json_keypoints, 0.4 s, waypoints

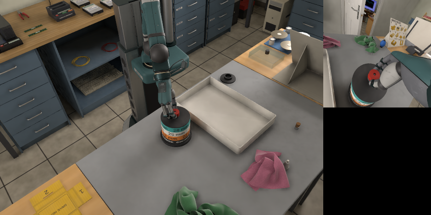R 591 -184 144, 22 22 -95, 71 -70 0, 26, tips 13 25 124, 21 67 126, 4 64 124. Base. Camera 1243 -551 930, -63 31 -71, 49 87 -7
{"arm": {"points": [565.2, -210.9, 258.0, 575.1, -168.1, 144.0, 607.6, -200.1, 144.0], "thumb": [12.9, 24.8, 124.3], "index": [21.3, 66.7, 125.7], "middle": [3.5, 64.3, 124.2]}, "base": [0.0, 0.0, 0.000]}

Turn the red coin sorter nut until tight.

{"arm": {"points": [559.5, -213.0, 255.0, 580.5, -172.7, 142.8, 601.4, -195.5, 142.8], "thumb": [18.1, 42.7, 119.4], "index": [20.2, 53.8, 121.7], "middle": [3.8, 61.5, 123.5]}, "base": [0.1, 0.0, 0.000]}
